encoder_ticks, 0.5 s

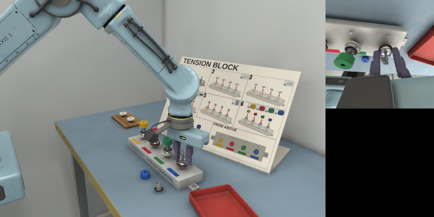R joints 36 46 7 91 -21 52 -57, 543 -294 63, -1 1 -100, 31 -95 -1, 26. Torso joints 518. Camera 161 -805 427, 51 79 -34, 84 -54 0
2453,2571,2125,3082,1813,2635,1394,26,518

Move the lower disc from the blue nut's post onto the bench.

2454,2575,2125,3080,1814,2632,1395,0,518
